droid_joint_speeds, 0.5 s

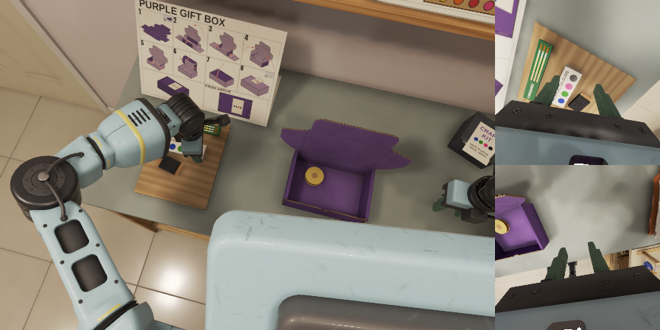R joints 133 46 -118 105 102 -76 53, 485 -254 211, 0 -1 -100, 1 -100 1, 40. L joints 115 56 -116 91 93 -66 -40, 513 375 90, 2 -2 -100, -96 -28 -1, 65. Torso joints 453. Base. Camera 214 151 977, 31 8 -95, 27 -96 0

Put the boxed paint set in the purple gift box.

[-0.01, 0.00, 0.00, 0.00, 0.00, 0.01, 0.00, 0.64, -0.09, 0.02, 0.04, -0.28, 0.08, -0.04, -0.71, 0.41, 0.002, 0.000, 0.000, 0.000]
